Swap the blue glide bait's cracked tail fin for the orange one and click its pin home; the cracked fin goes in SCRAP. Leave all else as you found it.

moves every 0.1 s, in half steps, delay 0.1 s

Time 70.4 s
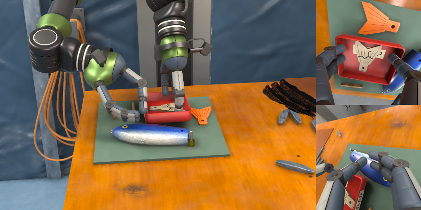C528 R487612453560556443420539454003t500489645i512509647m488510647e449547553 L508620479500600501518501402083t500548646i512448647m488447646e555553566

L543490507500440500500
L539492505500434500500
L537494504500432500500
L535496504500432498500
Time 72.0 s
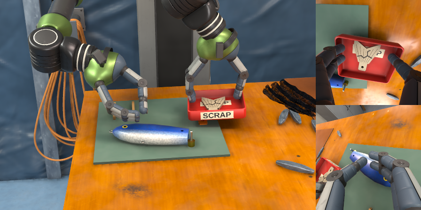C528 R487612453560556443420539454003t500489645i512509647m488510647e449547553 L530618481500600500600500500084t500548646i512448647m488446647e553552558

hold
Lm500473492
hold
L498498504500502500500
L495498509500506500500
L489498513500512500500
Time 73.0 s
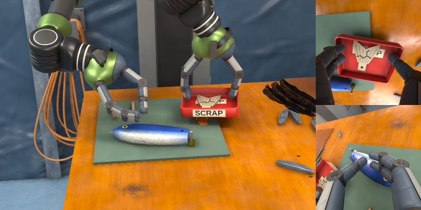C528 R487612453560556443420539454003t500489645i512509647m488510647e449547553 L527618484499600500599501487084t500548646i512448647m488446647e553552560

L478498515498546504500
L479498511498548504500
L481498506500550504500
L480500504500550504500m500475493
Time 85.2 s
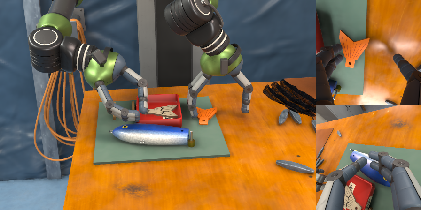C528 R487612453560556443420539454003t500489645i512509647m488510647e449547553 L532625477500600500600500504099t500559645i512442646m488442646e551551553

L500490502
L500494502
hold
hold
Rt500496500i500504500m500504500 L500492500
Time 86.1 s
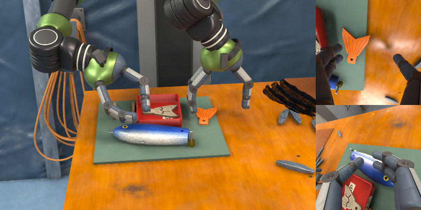C528 R487612453560556443420539454020t500480645i512518647m488517647e449547553 L532622476500600500600500503099t500559645i512442646m488442646e551551553

L474480414487520508500
L468484401483526510500
L467486395479528511500
L469490395477528507500
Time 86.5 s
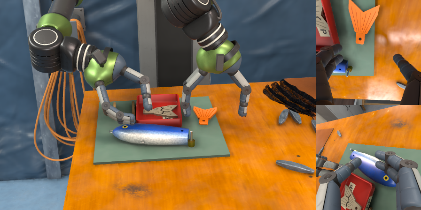C528 R487612453560556443420539454026t500478645i512521647m488521647e449547553 L527619462495600493600504492099t500559645i512442646m488442646e548548545

L474494396476528503500
L477502406478524499500
L482510420479520496500
L489518445485512496500
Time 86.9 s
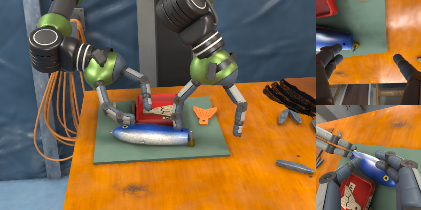C528 R487612453560556443420539454026t500478645i512521647m488521647e449547553 L522618444490598482597505475099t500559645i512442646m488442646e544543536

L496522468
L501524490496502498500
L502522502
L503516508
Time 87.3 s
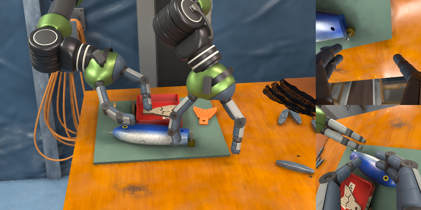C528 R487612453560556443420539454026t500478645i512521647m488521647e449547554 L520622436491597476595501470099t500559645i512442646m488442646e542539530

L504510514
L506504517
L506500517
L506498519
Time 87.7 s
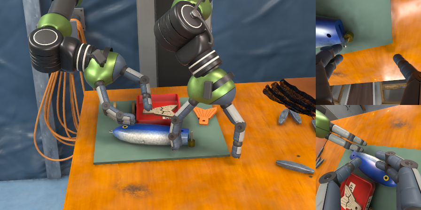C528 R487612453560556443420539454026t500478645i512521647m488521647e449547554 L521624437491597476595501469099t500559645i512442646m488442646e542540531

L506500519
L506500517
L504498514
L503496506
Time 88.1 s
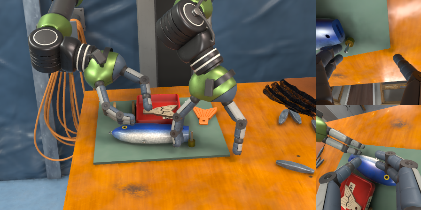C528 R487612453560556443420539454026t500478645i512521647m488521647e449547553 L522624440491597476595501470099t500559645i512442646m488442646e543542534

L502490500
L502480498500504504500
R502498502 L502470500503508508500
R508500503497500506500 L507468507506520513500
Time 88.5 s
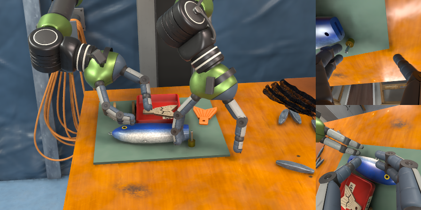C528 R487612453560556443420539454026t500478645i512521647m488521647e449547553 L522623440490597476595502469099t500559645i512442646m488442646e544543535

R516500502493500513500 L514472514506532519500
R529502503487500524500 L522480520500546518500
R540504499482500532500 L531488523491556511500
R548508500478500539500 L537496524484560500500
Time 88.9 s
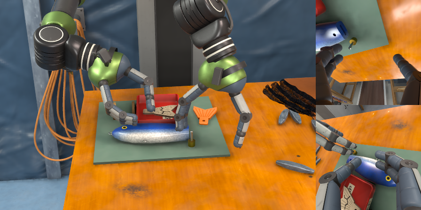C528 R489612453557558441418532452026t500478645i512521647m488521647e450548556 L523618442478596482588512454099t500559645i512442646m488442646e549546540

R550508498477502541500 L541500523477558489500
R550510500477502543500 L543502523472556481500
R550508498477502543500 L543504523469554477500
R548508500477502541500 L545506523469552477500
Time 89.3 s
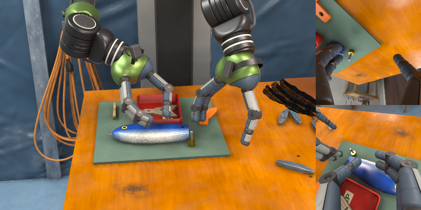C528 R498615452541562433413505451026t500478645i512521647m488521647e454550562 L530618445474594479566502425099t500559645i512442646m488442646e556551553

R546506499478502539500 L543506523474548481500
R538506502481502530500 L537506520480538486500
R528504501486500522500 L526506515487526491500
R516502502493500513500
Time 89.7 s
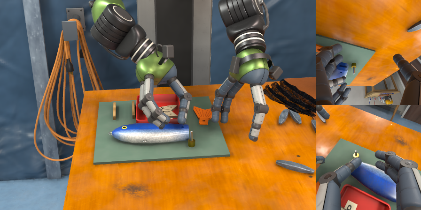C528 R506616451526561425415478453026t500478645i512521647m488521647e458551565 L538619449478593471541482410099t500559645i512442646m488442646e560553564

hold
L500500502
hold
hold
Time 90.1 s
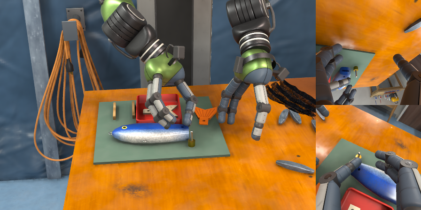C528 R508617451522561424416472453026t500478645i512521647m488521647e459551566 L539620449478593470535479409099t500559645i512442646m488442646e560553566

hold
hold
hold
L498498504
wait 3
R500502498 L500498502
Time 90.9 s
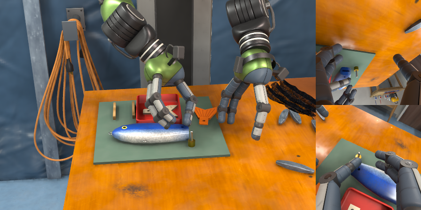C528 R508617451522561424416472453026t500478645i512521647m488521647e459551566 L539620450478593470535479409099t500559645i512442646m488442646e560554566

R501506494
R501510490
R503512488
R503510488
